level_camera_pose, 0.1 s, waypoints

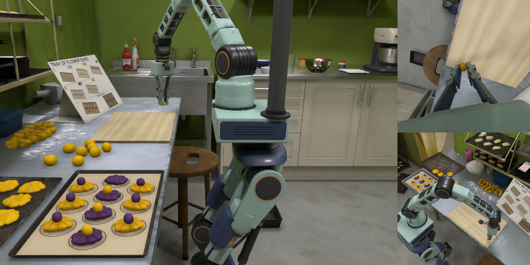R -166 342 1625, 0 100 0, -81 0 -59, 17. Base. Camera 419, 0 29 96, 100 -1 0
R458586656500600500419500441017 B500500500

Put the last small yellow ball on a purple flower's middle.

R457583642500600501419500441017 B500501500
